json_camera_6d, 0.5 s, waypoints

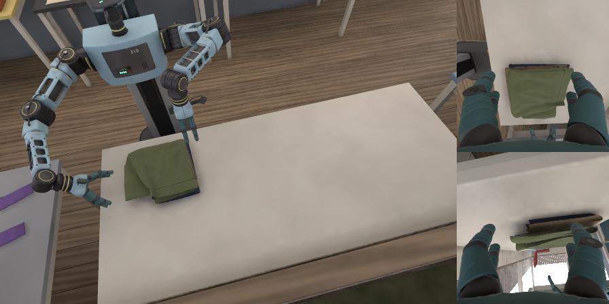R -497 150 1089, 74 21 64, -13 -89 44, 112, tips 18 -66 131, 19 66 131, -19 66 131, -19 -66 131. L -157 -99 1038, 8 60 80, 29 75 -59, 112, tips 19 66 131, 19 -66 131, -19 -66 131, -19 66 131. Base. Camera 1041, -6 -53 -85
{"right": {"position": [-0.497, 0.150, 1.089], "rotation": [-0.658, 0.411, 0.631, -0.129, -0.887, 0.443], "gripper": 0.112, "thumb": [0.018, -0.066, 0.131], "index": [0.019, 0.066, 0.131], "middle": [-0.019, 0.066, 0.131], "ring": [-0.019, -0.066, 0.131]}, "left": {"position": [-0.157, -0.099, 1.038], "rotation": [0.955, -0.274, 0.112, 0.286, 0.753, -0.592], "gripper": 0.112, "thumb": [0.019, 0.066, 0.131], "index": [0.019, -0.066, 0.131], "middle": [-0.019, -0.066, 0.131], "ring": [-0.019, 0.066, 0.131]}, "base": [0.000, 0.000, 0.000]}

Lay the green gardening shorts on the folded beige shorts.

{"right": {"position": [-0.531, 0.066, 1.027], "rotation": [-0.892, 0.294, 0.344, -0.102, -0.870, 0.482], "gripper": 0.111, "thumb": [0.019, -0.066, 0.131], "index": [0.019, 0.066, 0.131], "middle": [-0.019, 0.066, 0.131], "ring": [-0.019, -0.066, 0.132]}, "left": {"position": [-0.157, -0.099, 1.039], "rotation": [0.955, -0.275, 0.113, 0.286, 0.752, -0.594], "gripper": 0.112, "thumb": [0.019, 0.066, 0.131], "index": [0.019, -0.066, 0.131], "middle": [-0.019, -0.066, 0.131], "ring": [-0.019, 0.066, 0.131]}, "base": [0.000, 0.000, 0.000]}
